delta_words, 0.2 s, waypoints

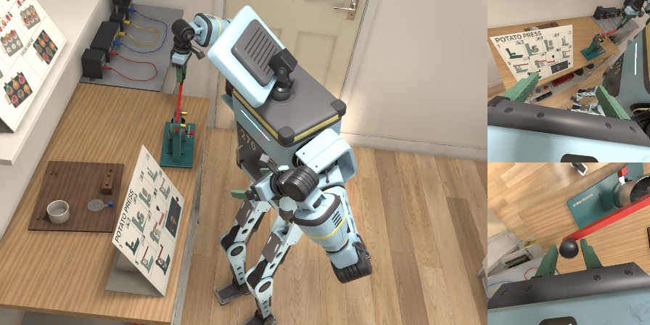R -126 1292 1809, -1 100 0, -26 0 -97, 44. L 127 1088 1039, -55 62 55, 68 -5 73, 110. Base. Camera 1533, 7 70 72, 100 -10 0

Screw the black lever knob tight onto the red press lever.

R ccw 15 L right 0
